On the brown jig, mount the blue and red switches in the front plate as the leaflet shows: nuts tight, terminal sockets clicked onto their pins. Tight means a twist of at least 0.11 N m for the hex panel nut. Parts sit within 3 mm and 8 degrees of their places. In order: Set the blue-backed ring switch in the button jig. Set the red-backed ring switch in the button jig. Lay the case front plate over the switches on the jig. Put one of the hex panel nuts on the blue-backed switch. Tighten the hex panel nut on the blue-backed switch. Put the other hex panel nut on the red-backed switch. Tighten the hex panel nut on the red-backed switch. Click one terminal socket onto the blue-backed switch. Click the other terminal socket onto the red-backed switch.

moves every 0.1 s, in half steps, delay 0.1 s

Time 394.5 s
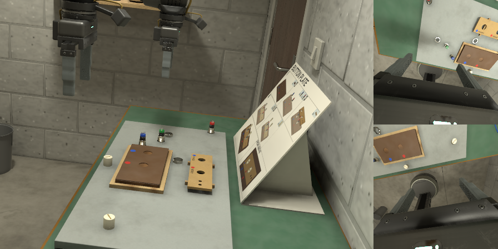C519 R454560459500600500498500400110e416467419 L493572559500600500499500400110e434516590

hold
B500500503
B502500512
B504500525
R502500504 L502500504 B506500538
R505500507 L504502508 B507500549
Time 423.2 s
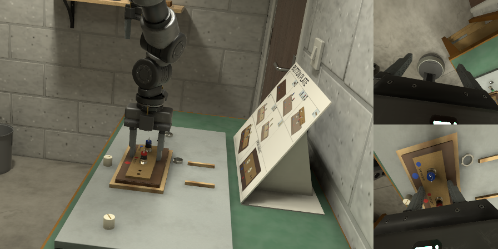C519 R487614504500600500600500494055e479497465 L458571670500600500566500425110e394516653

hold
hold
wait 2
R500500500500500500517
hold
hold
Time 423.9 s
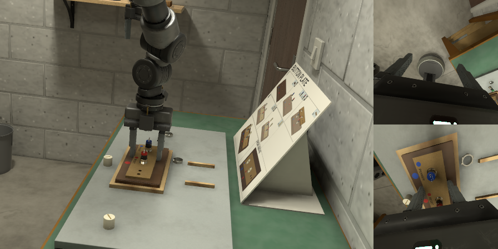C519 R487614504500600500600500494066e479497465 L458572670500600500566500425110e394516653

hold
R499488502
R499458502
R500436503500500500470
R503432513
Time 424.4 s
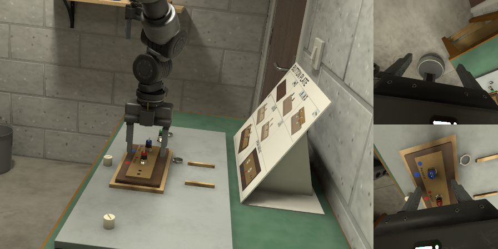C519 R487608504500600500600500494072e478494462 L458572670500600500566500425110e394516653

R504448524500494500500
R508466535500482500500
R510482542499464502500
R512494549499444502500
R512498551500426500500
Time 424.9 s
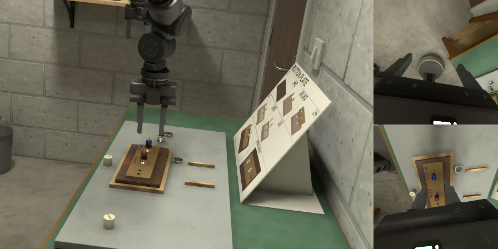C519 R489600513500600500599500516042e480492465 L458572670500600500566500425110e394516653

R511500553500414500500e528502548
R510500554500408500500
R511500556500406500500
R511500553500406500500
R513498554500406500500
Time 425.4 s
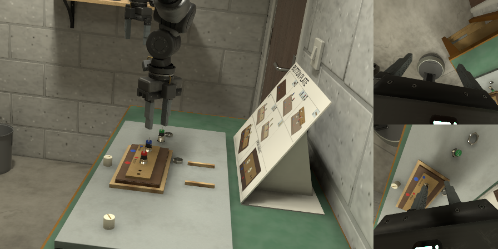C519 R492600526500600500560500580042e486493477 L458572670500600500566500425110e394516653

R511498553500406500500e521500553
R513500554501406498500e521494556
R513500554501406498500
R511500553500408500500
R511498553500408500500
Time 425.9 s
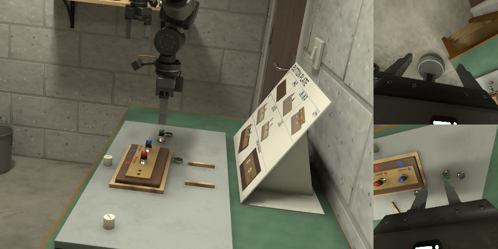C519 R495600539500600500485500599042e491493491 L458572670500600500566500425110e394516653

R511500553500406500500
R511498553500410500500
R513498554500420500500
R512500551501436498500e509494556
R509508546500456500500
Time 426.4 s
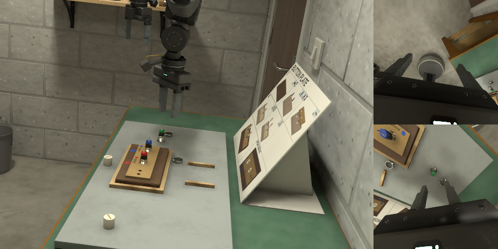C519 R498600552500600500424500565042e494492504 L458572670500600500566500425110e394516653

R508516538500474500500
R505530525
R503534513
R499524504
R499508502501500498500
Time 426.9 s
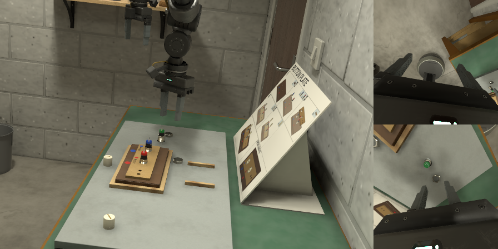C519 R499606558499600500417500556042e494495512 L458572670500600500566500425110e394516653

R500500500
hold
hold
R500514500
R500530500
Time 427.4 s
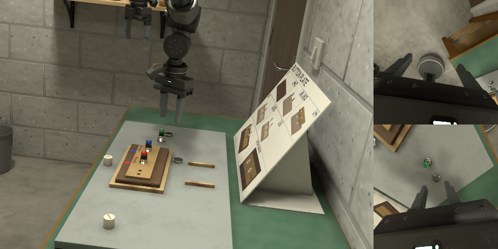C519 R499606558500600500417500556042e494496512 L458572670500600500566500425110e394516653

R498544499
R497544500
R497542500
R499538502500500500471
R500524500
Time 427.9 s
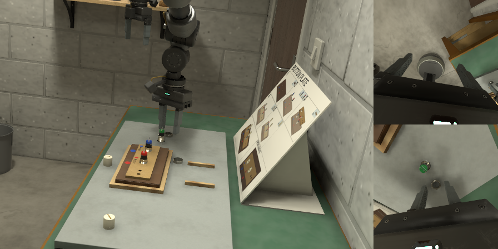C519 R499617558500600500417500556042e492503515 L458572670500600500566500425110e394516653

hold
R500500500
R500498500
R500476500
R500448500
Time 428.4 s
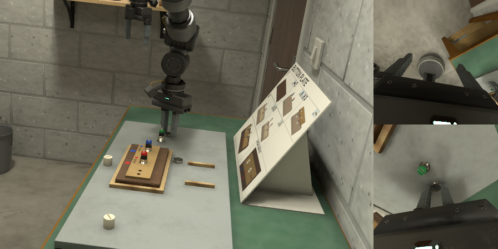C519 R499617558500600500417500556023e492503515 L458572670500600500566500425110e394516653

R500422497
R495414491e510440472
R492426475500492500500
R488448457499480502500
R484472438499456502500
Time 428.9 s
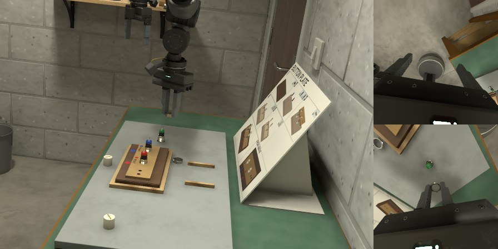C519 R498600553500600500414500551023e494491506 L458572670500600500566500425110e394516653

R481488425500432500500e490490427
R479494418500418500500e484498418
R478496415500412500500
R477494417500410500500
R477494417500410500500e470502414
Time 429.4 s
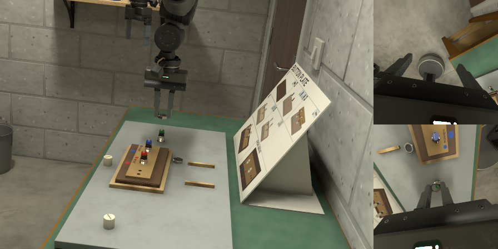C519 R493598534500600500401500487023e490489487 L458571670500600500566500425110e394516653

R479494418500414500500e467498417
R478496415499418502500e465496420
R480496427500438500500e468492438
R482496439500462500500e470494445
R489496463500484500500e479496462
